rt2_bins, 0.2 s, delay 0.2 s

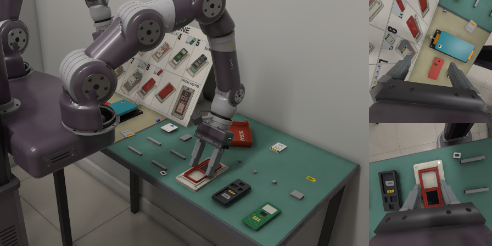R 334 -311 32, -43 1 -90, 0 100 1, 49. L 449 203 157, 8 -27 -96, -97 -23 -2, 94. Base. Camera -434 -908 715, 66 57 -49, 68 -74 4

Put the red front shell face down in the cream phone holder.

0 128 128 128 129 129 128 82 128 128 128 128 128 128 0 128 128 128
